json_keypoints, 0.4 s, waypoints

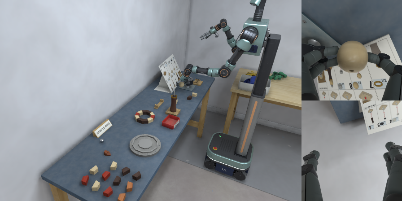R 531 -278 455, 71 4 -70, 11 98 17, 126, tips 0 -75 146, 12 74 147, -12 74 147. L 583 173 81, 35 -28 -89, 60 80 -2, 45, tips 0 33 131, 12 -29 131, -12 -28 131. Base. Camera -44 2045 1028, 40 -77 -50, -88 -47 2
{"right": {"points": [445.1, -283.4, 539.1, 522.9, -349.6, 442.8, 538.8, -206.6, 468.1], "thumb": [0.0, -74.9, 145.6], "index": [11.5, 73.7, 146.7], "middle": [-11.5, 73.7, 146.7]}, "left": {"points": [541.1, 207.0, 187.9, 602.4, 199.5, 80.0, 563.4, 147.4, 81.1], "thumb": [0.0, 33.5, 131.4], "index": [11.5, -29.3, 130.6], "middle": [-11.5, -28.1, 130.7]}, "base": [0.0, 0.0, 0.000]}

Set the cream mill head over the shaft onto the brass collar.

{"right": {"points": [445.3, -282.4, 539.2, 523.1, -348.8, 442.9, 539.0, -205.7, 468.0]}, "left": {"points": [514.9, 320.9, 266.6, 561.4, 334.5, 153.9, 553.7, 284.6, 156.0], "thumb": [0.0, 26.4, 128.9], "index": [11.5, -23.5, 129.2], "middle": [-11.5, -22.4, 129.4]}, "base": [0.1, 0.0, 0.000]}
